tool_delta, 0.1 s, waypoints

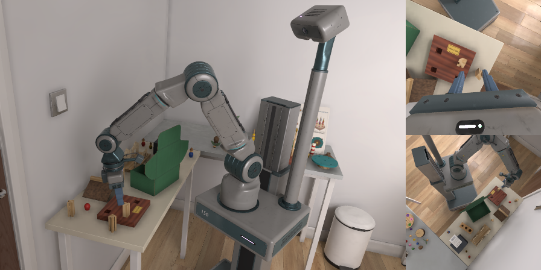R -235 632 936, 14 99 4, 25 1 -97, 42. Base. Camera 758, 3 37 93, 100 -9 0

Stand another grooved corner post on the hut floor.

R481511515501462552500 B500500500
